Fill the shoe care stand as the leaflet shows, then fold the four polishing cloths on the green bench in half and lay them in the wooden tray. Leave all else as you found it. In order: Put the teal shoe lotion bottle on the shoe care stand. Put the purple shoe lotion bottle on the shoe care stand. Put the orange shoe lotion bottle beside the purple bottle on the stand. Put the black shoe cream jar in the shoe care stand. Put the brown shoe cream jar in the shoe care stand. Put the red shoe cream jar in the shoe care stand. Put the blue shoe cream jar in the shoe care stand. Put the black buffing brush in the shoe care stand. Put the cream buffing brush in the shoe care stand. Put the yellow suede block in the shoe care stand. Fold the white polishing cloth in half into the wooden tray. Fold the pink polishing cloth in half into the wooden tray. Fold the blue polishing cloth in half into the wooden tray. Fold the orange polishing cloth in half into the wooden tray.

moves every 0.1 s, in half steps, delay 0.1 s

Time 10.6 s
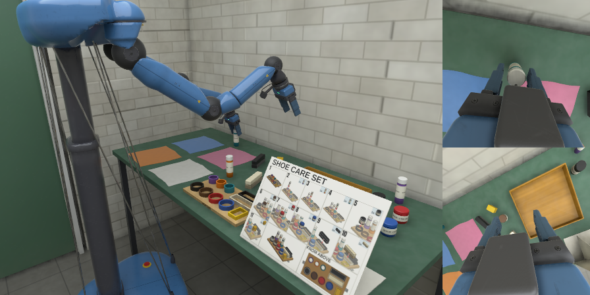C519 R575582604541590517538500408071e486566567 L519646737528594519556500417051e443556684

hold
hold
hold
hold
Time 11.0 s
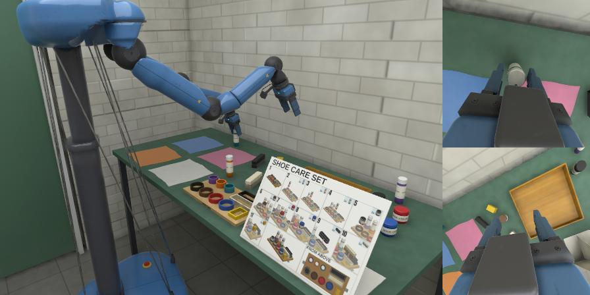C519 R576582604541590517538500408071e486566567 L519646737528594519556500417043e443556684

L500498500500500500492
hold
L500500500500500500492
hold
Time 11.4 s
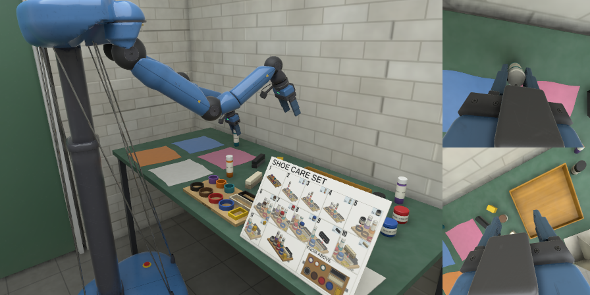C519 R575582604541590517538500408071e486566567 L519646737528594519556500417035e444555685

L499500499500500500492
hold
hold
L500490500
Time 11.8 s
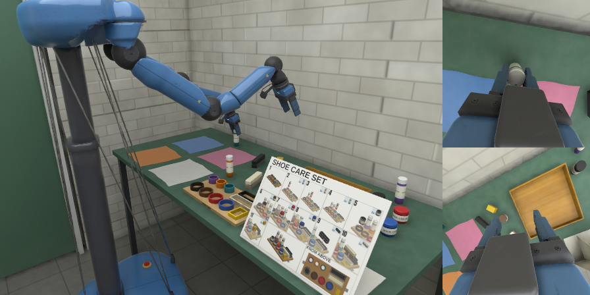C519 R575582604541590517538500408071e486566567 L519646737528594519556500417035e444555685

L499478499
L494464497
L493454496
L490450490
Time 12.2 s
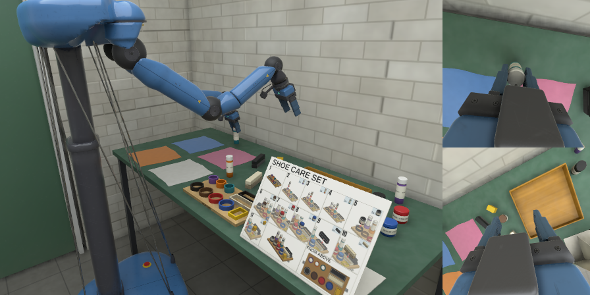C519 R576582604541590517538500408071e486566567 L519639736528594519556500417035e438566680

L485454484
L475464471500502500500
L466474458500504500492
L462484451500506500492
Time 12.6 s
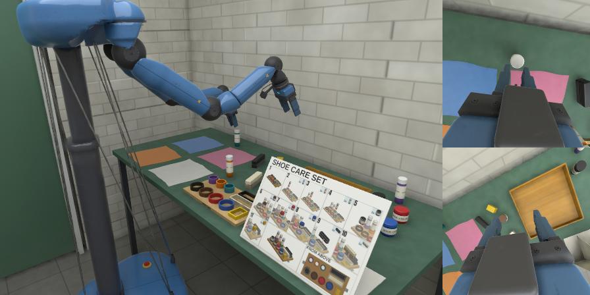C519 R576582604541590517538500408071e486566567 L513631730529594519555500417027e430577674

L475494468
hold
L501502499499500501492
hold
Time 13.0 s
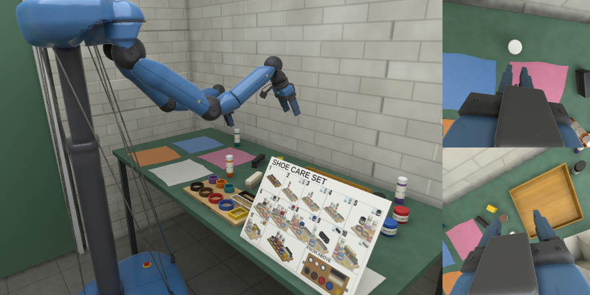C519 R575582604541590517538500408071e486566567 L510630726529594518554500416011e427580671

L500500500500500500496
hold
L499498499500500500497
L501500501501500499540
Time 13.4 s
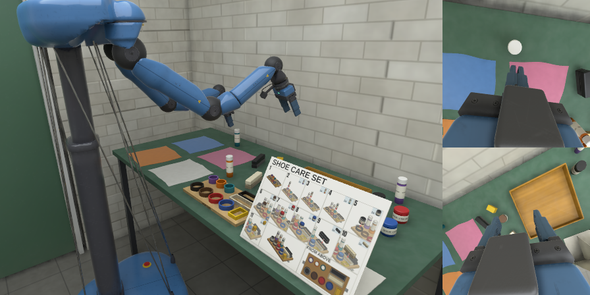C519 R575582604541590517538500408071e486566567 L510630726529594518554500416000e427580671

L508504509503498497540
L512506513503498494540
L515506516504498493540
L514508517504498493536
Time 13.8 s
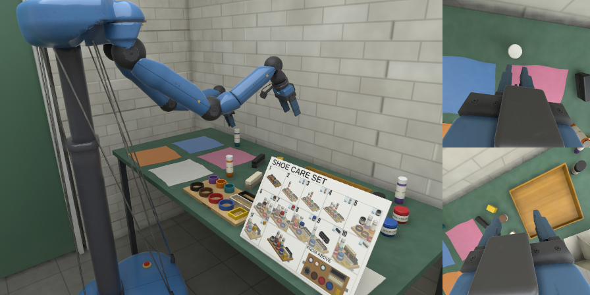C519 R575582604541590517538500408071e486566567 L512631728531593520555500416028e427580672

L515506519504498493500
L512506516503498494500
L511506514503498494500
L508504509
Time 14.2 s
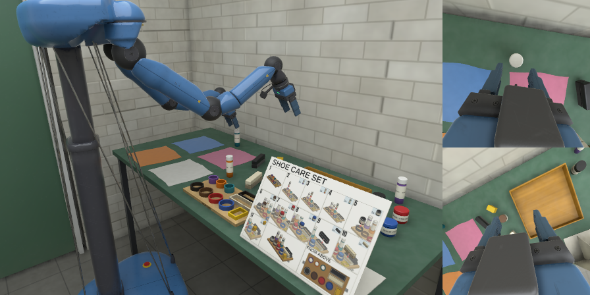C519 R575582604541590517538500408071e486566567 L516633732536590524556500417057e429578673

L504500504501500499500
hold
L499500499
hold
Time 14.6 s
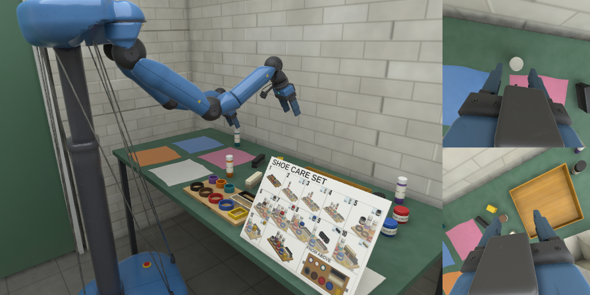C519 R576582604541590517538500408071e486566567 L516633733536590524556500417057e429578674

hold
L503508503
L507518504500500500497
L510524507
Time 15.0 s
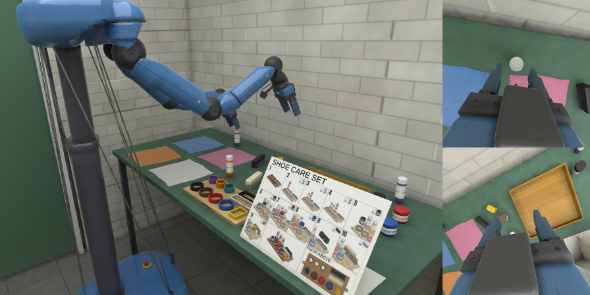C519 R575582604541590517538500408071e486566567 L517635733536590524556500417057e430577674

L510526507
L510528507
L510530507
L513528507
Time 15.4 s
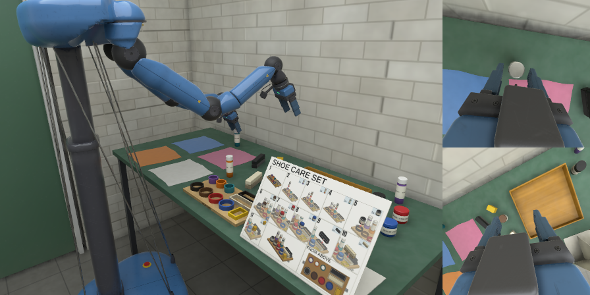C519 R575582604541590517538500408071e486566567 L519642735536590524556500417054e433573677

L511528506
L508522506500500500497
L507514504500500500497
L503506503
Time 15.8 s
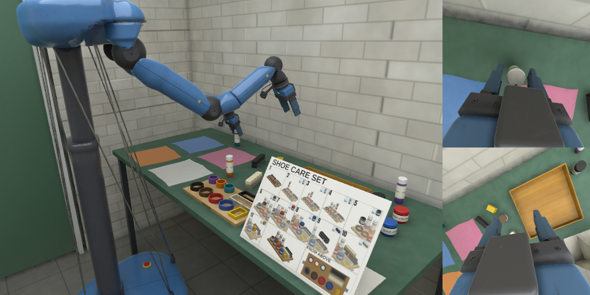C519 R576582604541590517538500408071e486566567 L522647736536590524556500417054e438565680

L500502500
hold
hold
hold
hold
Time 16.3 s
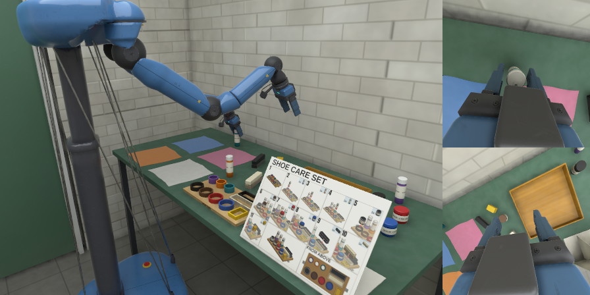C519 R575582604541590517538500408071e486566567 L522647736536590524556500417051e439565680

L500500500500500500460
L499500499500500500460
L499498499501500499463
hold
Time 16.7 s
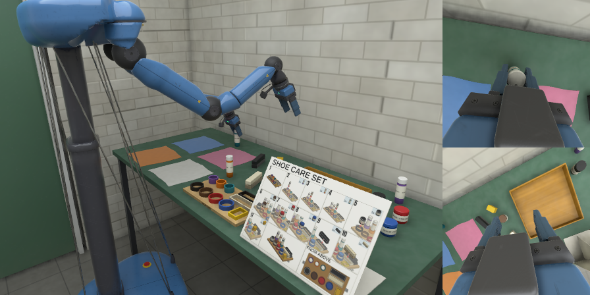C519 R576582604541590517538500408071e486566567 L522647736536590525556500417035e438566680

L500498500500500500500
hold
hold
hold
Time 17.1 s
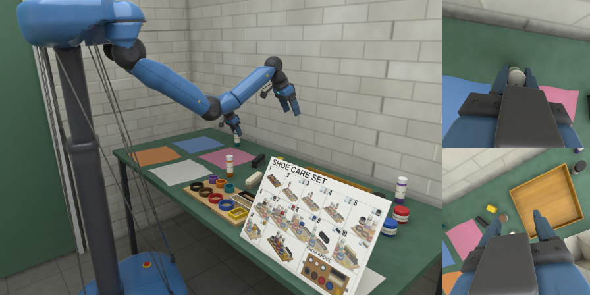C519 R576582604541590517538500408071e486566567 L522647736536590525556500417035e438566680

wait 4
L500498500
hold
hold
L500494500
L500490500
L500488500
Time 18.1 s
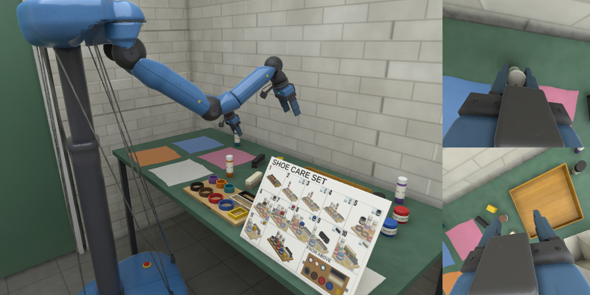C519 R576582604541590517538500408071e486566567 L522646736536590525556500417035e438566680

L500488500
L499490499
L499492499
hold
